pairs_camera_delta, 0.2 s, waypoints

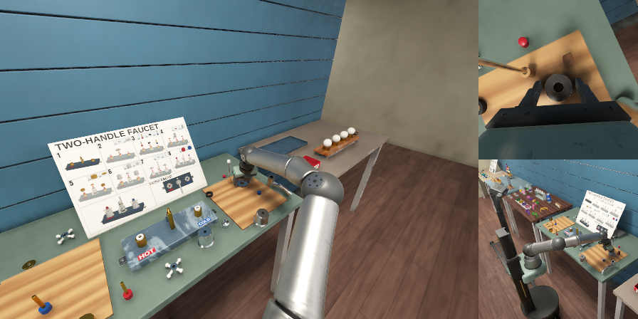R 14 113 966, -14 59 79, 94 -16 29, 68. Base. Camera 595, 0 -87 -49

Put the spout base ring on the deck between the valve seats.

position x=+0 y=+0 z=+0 grip=-40
